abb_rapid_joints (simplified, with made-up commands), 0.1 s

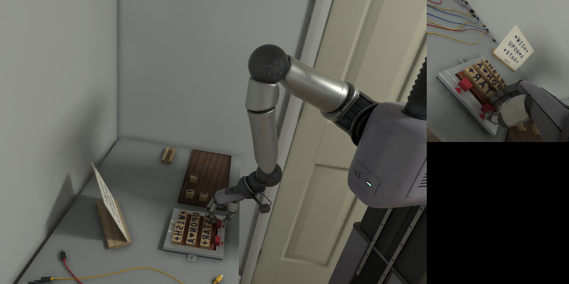R joints 118 5 2 135 16 58 1, 375 -183 843, 5 -2 -100, 94 -34 6, 18, tips 12 24 105, 20 55 106, 5 54 106, -8 34 52. Torso joints 822. Base. Camera 681 500 1495, -30 -82 -48, -95 27 14
MoveAbsJ [117.8,4.9,2.1,135.5,16.5,58.5,1.4], v10, fine, tool0;
g_MoveTo 18.1;
Set_thumb [12.2,23.9,104.7];
Set_index [20.1,54.6,105.6];
Set_middle [4.8,54.5,105.6];
Set_ring [-8.4,33.9,51.9];
Set_torso [822.2];
Set_base [0.0,0.0,0.0];

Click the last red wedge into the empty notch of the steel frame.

MoveAbsJ [121.3,5.5,1.1,137.2,15.9,56.6,1.0], v150, fine, tool0;
g_MoveTo 42.4;
Set_thumb [12.2,10.9,104.7];
Set_index [20.1,68.6,105.6];
Set_middle [4.8,68.5,105.6];
Set_ring [-8.4,34.0,54.7];
